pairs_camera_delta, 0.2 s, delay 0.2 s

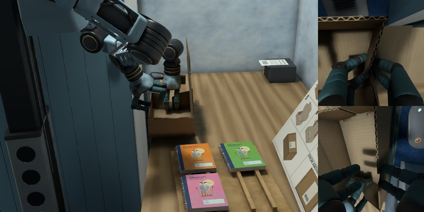R -9 3 1359, 51 76 41, -86 42 30, 36, tips 19 -26 111, 19 26 110, -19 26 110, -19 -26 111. L 49 -2 1462, 1 89 46, 6 -46 88, 0, tips 19 -1 124, 19 -16 131, -19 -5 130, -19 8 131. Base. Camera 610, -5 -91 -40

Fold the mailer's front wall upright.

R: position x=-15 y=-27 z=-12 rotation rx=+0.6 ry=+0.8 rz=+0.8 grip=+1 thumb thumb_x=+0 thumb_y=+0 thumb_z=+1 index index_x=+0 index_y=+1 index_z=+1 middle middle_x=+0 middle_y=-1 middle_z=+0 ring ring_x=+0 ring_y=+0 ring_z=+1 | L: position x=+0 y=+10 z=+4 rotation rx=+0.3 ry=-0.7 rz=+0.8 thumb thumb_x=+0 thumb_y=-15 thumb_z=-11 index index_x=+0 index_y=+4 index_z=+0 middle middle_x=+0 middle_y=+14 middle_z=-6 ring ring_x=+0 ring_y=-17 ring_z=-7 | base forward=+0 left=+0 turn_left=+0.0
